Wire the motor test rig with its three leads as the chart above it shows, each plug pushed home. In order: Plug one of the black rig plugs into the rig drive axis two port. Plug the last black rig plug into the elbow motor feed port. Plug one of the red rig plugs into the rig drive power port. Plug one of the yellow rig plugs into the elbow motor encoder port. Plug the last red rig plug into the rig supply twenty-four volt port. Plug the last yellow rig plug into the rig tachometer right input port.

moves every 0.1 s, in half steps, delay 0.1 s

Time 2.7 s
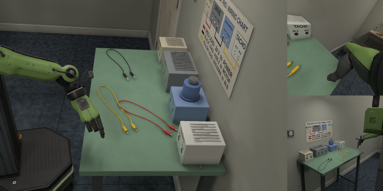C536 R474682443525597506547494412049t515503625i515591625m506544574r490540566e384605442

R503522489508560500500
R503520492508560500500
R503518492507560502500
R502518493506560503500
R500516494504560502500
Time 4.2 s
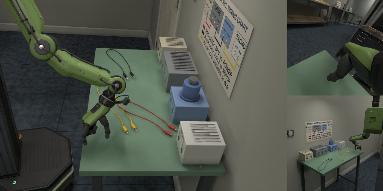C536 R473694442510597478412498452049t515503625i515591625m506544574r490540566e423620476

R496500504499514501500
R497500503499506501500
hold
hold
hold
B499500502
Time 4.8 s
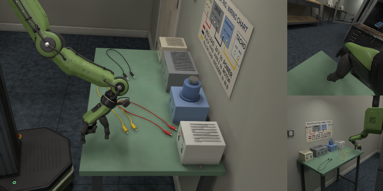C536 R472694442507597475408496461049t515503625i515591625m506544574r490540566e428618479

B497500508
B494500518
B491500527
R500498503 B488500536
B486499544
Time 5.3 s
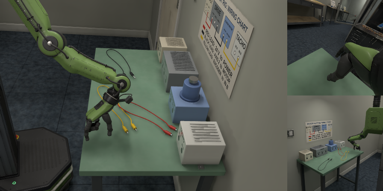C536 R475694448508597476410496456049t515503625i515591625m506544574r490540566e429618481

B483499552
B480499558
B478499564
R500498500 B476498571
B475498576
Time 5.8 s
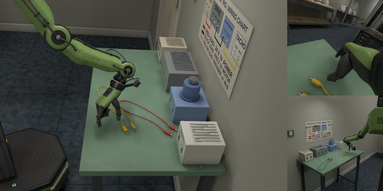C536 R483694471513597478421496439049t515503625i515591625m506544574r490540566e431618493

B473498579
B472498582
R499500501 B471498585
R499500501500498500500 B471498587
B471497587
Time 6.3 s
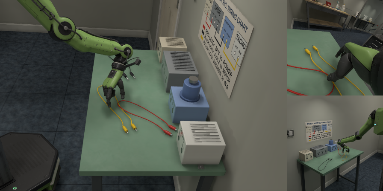C536 R486693506519597483442496419049t515503625i515591625m506544574r490540566e430618512

R501500501500500500500 B471497587
B471497584
B472498581
B473498578
R501500499 B474498575
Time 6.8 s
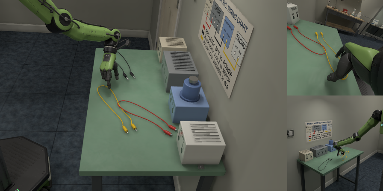C536 R478693542523597489469497405049t515503625i515591625m506544574r490540566e423618530

B476498572
B478498565
R500502500 B481498558
B483499550
B486499542
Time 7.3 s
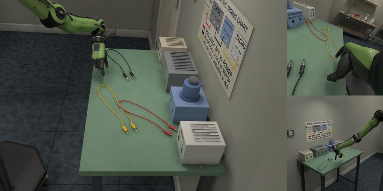C536 R464694568525597495494497400049t515503625i515591625m506544574r490540566e412618545

R501500499 B488499535
B491499528
B494499519
B497499510
R503500500 B503499500
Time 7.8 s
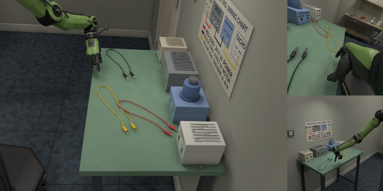C536 R457694576525597497503496400049t515503625i515591625m506544574r490540566e408618548

B512499491
R501502501 B523499483
B534499478
R500502506 B544499472
B553498464
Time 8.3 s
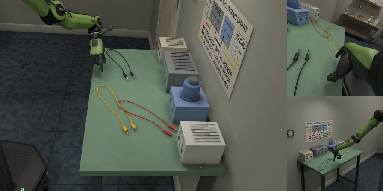C536 R463694577525597496497497400049t515503625i515591625m506544574r490540566e411618551

R501500501 B560497456
R501502499 B565497451
R501502499 B569497449
B571497446
B571496445
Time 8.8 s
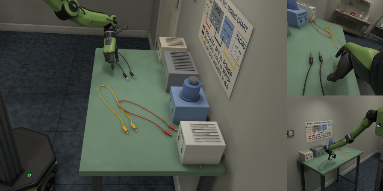C536 R479694583524597492480496402049t515503625i515591625m506544574r490540566e422618566

R500500500500502500500 B568497447
B565497451
R501500499500500500500 B560497455
B553498459
B544498467
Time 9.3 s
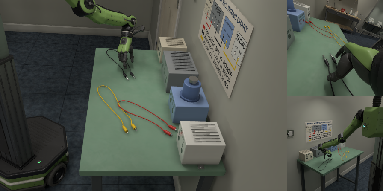C536 R497694585522597487462496408049t515503625i515591625m506544574r490540566e439617580

R497498500 B534499475
B523499483
B512500493
hold
R497498500
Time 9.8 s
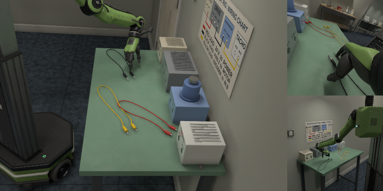C536 R504694587521597485456496410049t515503625i515591625m506544574r490540566e447617586

hold
hold
hold
hold
hold
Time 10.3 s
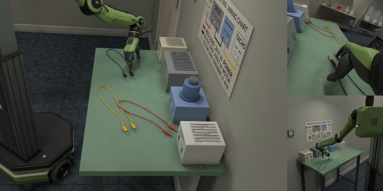C536 R504694587521597486455496411049t515503625i515591625m506544574r490540566e447618586

hold
hold
hold
R497506500500502497500
R492512500500506492500
R487518498502510487500
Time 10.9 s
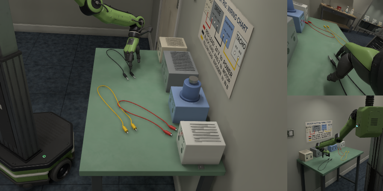C536 R504694586522597486455497411049t515503625i515591625m506544574r490540566e447618585

R486520500500510486500
R489520500502510487500
R490518501502506490500
R490518501504490496500
R489520503506474503500
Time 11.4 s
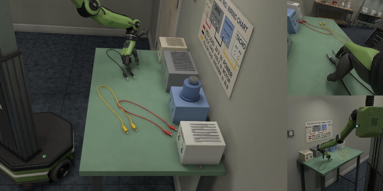C536 R501699586530594484448503415049t515503625i515591625m506544574r490540566e444620584

R490518501506474506500
R496514501504484504500
R496510501
R492504497
R489500494499500499500
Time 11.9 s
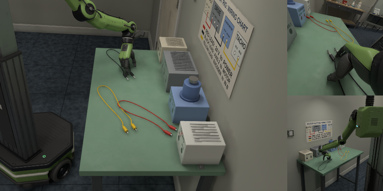C536 R499703587530595493461505408049t515503625i515591625m506544574r490540566e440623579

R486498491
R485500493499500499500
R487500495499498499500
R493500498
hold
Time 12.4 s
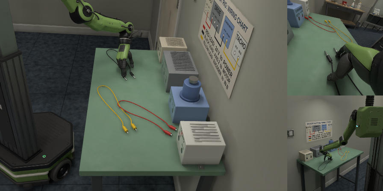C536 R496703585531595492462505408049t515503625i515590625m506544574r490540566e437625576

hold
hold
R507500493499502501500t500504496i500493490
R514500483497502503500t501510489i501488482
R522498476496502504500t501511483i501490484
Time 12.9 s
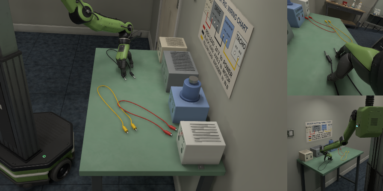C536 R496703584531595492462504408046t515504624i515587623m506544574r490540566e437625576

R523498475496502504500t500509486i501492492
R519498479497502503500t500508492i500496498
R513500485t499503498i500496500
R506502492499502501500i500499500
R502506496500502503500t500502499i500497499m500500499r500500499
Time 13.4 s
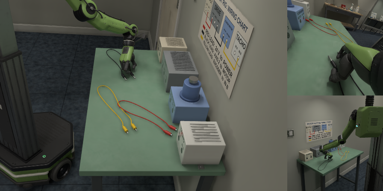C536 R501703579528595488461500408024t516519607i516574607m506544574r490540566e441622578

R500512500500502506500t501502500i500499500m501500500r501500500
R501516501501500507500t500502500i500497500m500500499r500500499
R500520500504500507500i500501501m500500501r500500501
R499520501504500504500
R499516501504500504500t501500500
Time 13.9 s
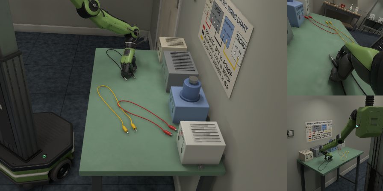C536 R501706578523597489460499408021t516521607i517571607m506544574r490540566e444620583

R499512501
R500508500503500503500m500500499
hold
R500506500
Rt500499501
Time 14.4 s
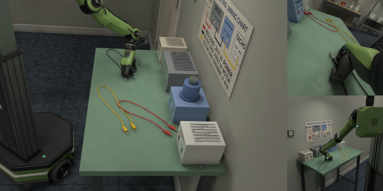C536 R501709579521597492460501409021t517522606i517573607m506544574r490540567e447617588

hold
R499506499
Rt501503501i500496501
R499504499499500499500t501504501
R499502499i500496501
Ri500496501
Rt500502500i500495500
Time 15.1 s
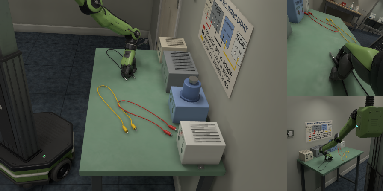C536 R501709579522597491460501409017t517524606i517569607m506544574r490540567e446618587

Rt500502500i500495500
Rt500503500i501495500
Rt500504500i500495500
Ri500495500
Rt500504500i500495500
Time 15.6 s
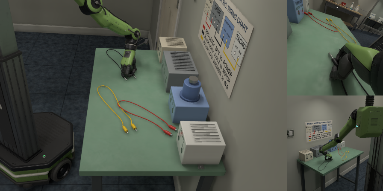C536 R501709579522597491460501409010t517527606i518562607m506543574r490540567e446618587

Rt500504500i500495500
Rt500501500i500499500r500500499
Rt500502499i500498498m500500498r500500498
Rt501505498i501495497m500500497r500500497
Rm500500497r500500497
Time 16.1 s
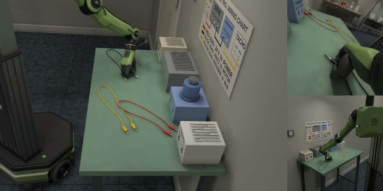C536 R501709579522597491460501409005t517531606i518559607m506543573r490540566e446618587

Rt500506498i501493497m500500497r500500497
Rt500506498i501492497m500500497r500500497
Rm500500497r500500497
Rm500500497r500500497
Rm500500497r500501497
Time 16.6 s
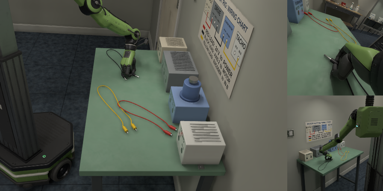C536 R501709579522597491460501409002t518533606i518558607m506544568r490540561e446618587

hold
Rt501507497i502491496m500501497r500501498
R500496500t501513493i503486492m500501498r500501499
R500490500496502501500t501515492i503484491r500501499
R500476500494502503500m500501499r500501499
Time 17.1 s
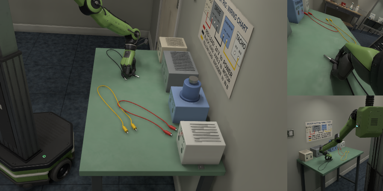C536 R501708579521597491460500409002t518534606i519557607m506544564r490542557e446618587

R503462500491502503500t502510496i502489495
R509446495490496504500t502507497i501492496r500501499
R517440486490486504500i501491495
R536450474496468504500t502510495i501489494
R552464464500452503500t503512494i502487493
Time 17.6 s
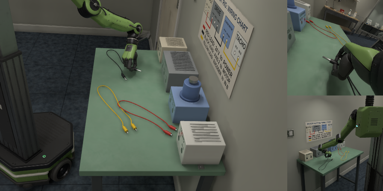C536 R503698577519597485463493408002t517534606i519557608m506545563r490543556e445619580

R560472462501442501500t503511494i503488493
R557474464499440499500t502507496i502492495m500500499
R549474470497446497500t502508496i502491495
R539478477497456497500t502510495i502489494
R527484485496468498500t501507496i501491495
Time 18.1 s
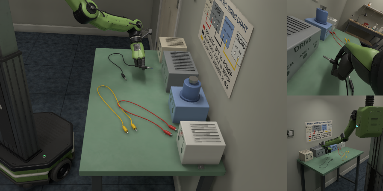C536 R516690569523597494508492401002t517534606i519557608m506545562r490543556e444618561

R519488490497478500500t502507496
R510492496499488499500m500500501
hold
hold
hold
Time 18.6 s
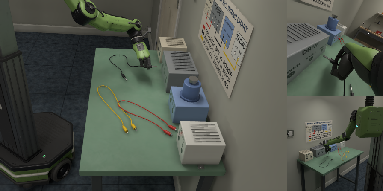C536 R521688566525597496526490404002t518534606i518557608m506545563r490543556e444616555

B501500499
B509500489
B523499472
R501502501 B538498454
B544498447
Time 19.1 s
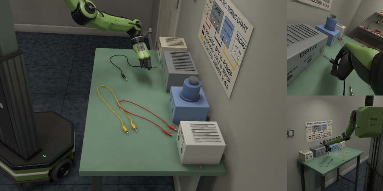C536 R522687563525597496523490403002t518534606i518557608m506545563r490543556e445616555

R506504503 B541498451
B530499464
R494498494
R492496497
R493494498
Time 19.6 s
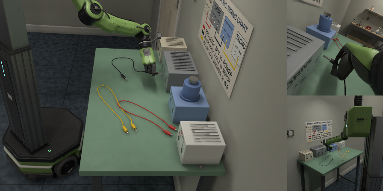C536 R528688553524597492509489401002t518534606i518557608m506545563r490543556e450616555

hold
hold
hold
hold
hold
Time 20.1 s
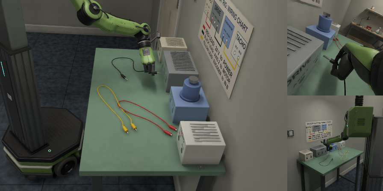C536 R527688553524597492509489401002t518534606i518557608m506545563r490543556e450616555

hold
hold
hold
R500506500
R500518500e500518500
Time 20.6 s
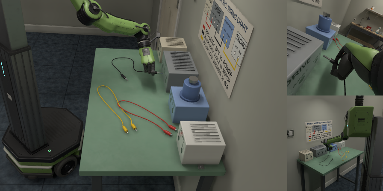C536 R527688553524597492509489401002t518534606i518557608m506545563r490543556e450616555

R499536501e500536500
R499548501e500548500
R501546501e500546500
R501536501e501538499
R500518500e501522499
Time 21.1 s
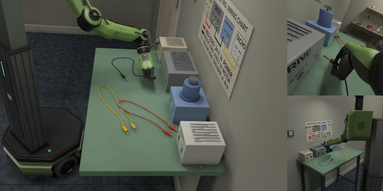C536 R527697553524597492509490401002t518534606i518557608m506545563r490543556e450624556

hold
hold
hold
hold
hold
hold
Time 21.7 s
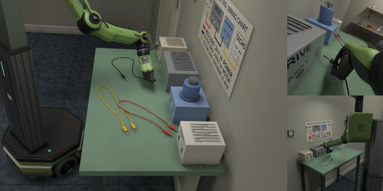C536 R527699553524597492509489401002t518534606i518557608m506545563r490543556e450627555

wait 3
R504500502500496500500
R508500500500490500500
R514498497499486501500
R516498496499484501500
R514498497499486501500
